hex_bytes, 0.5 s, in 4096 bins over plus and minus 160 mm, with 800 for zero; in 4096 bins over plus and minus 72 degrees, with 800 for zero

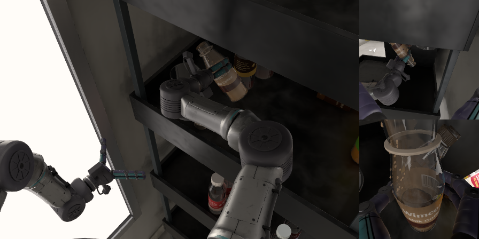R 49 588 618, 55 27 79, 72 -64 -28, 43, tips 0 -28 96, 8 26 97, -8 26 97. L -174 715 470, 71 0 71, -71 0 71, 83, tips 0 73 78, 8 -73 80, -8 -72 80. Camera 1771, -5 78 62, 100 7 0

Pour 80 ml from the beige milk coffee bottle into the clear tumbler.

58D9E487F8007F9B8BA86800800800800800800800800800800800800800800800000800800800800800800800800800
